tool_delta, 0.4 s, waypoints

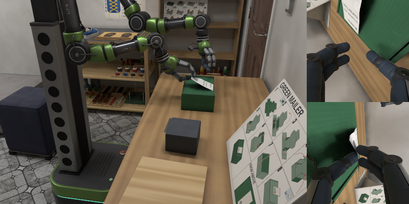R 175 446 1176, 89 42 -17, 42 -91 -8, 0, tips 0 -7 145, 12 6 147, -12 7 145. L 273 432 1260, 18 65 -74, -13 76 64, 27, tips 0 23 146, 12 -21 147, -12 -21 146. Base. Camera 1378, -1 44 90, 100 1 0

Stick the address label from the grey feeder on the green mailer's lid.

R500477501515500500500t500504498i500493497m500495499 L509490519500501500501t500501500i500500500m500500500 B501499500
